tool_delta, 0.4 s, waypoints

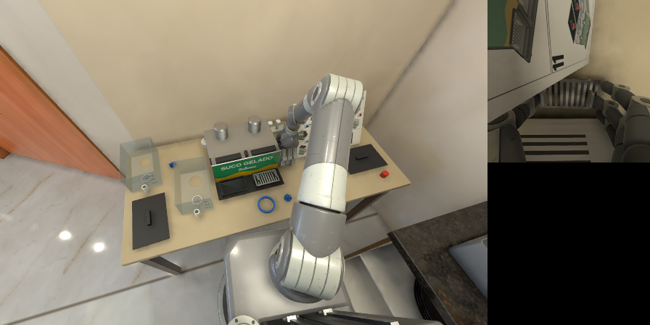R 214 891 672, -10 99 -4, 23 -2 -97, 96, tips 0 -63 176, 30 66 178, 0 55 179, -30 66 178. Base. Camera 921, 0 82 57, 100 0 0

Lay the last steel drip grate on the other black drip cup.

R500500500500500500483t500511499i500500500m500485499r500500500 B500500500
